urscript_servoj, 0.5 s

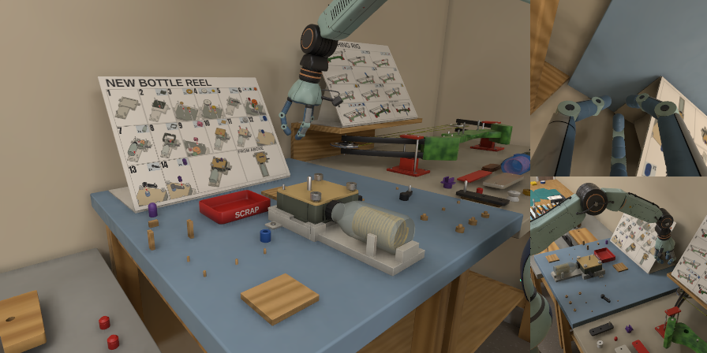R joints 6 49 64 8 48 -110, 701 -47 111, 26 7 -96, -18 98 2, 26, tips 0 -21 146, 18 10 146, -18 10 146. Torso joints 319. Base. Camera -22 610 243, 77 -58 -26, -60 -80 -1
servoj([0.0997, 0.8599, 1.1237, 0.1363, 0.8378, -1.9222])
rq_move(209)
set_thumb([0.000, -0.021, 0.146])
set_index([0.018, 0.010, 0.146])
set_middle([-0.018, 0.010, 0.146])
set_torso([0.319])
set_base([0.000, 0.000, 0.0000])

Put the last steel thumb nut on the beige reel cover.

servoj([0.0823, 1.0719, 0.8153, 0.1808, 0.8040, -2.3109])
set_middle([-0.018, 0.010, 0.147])
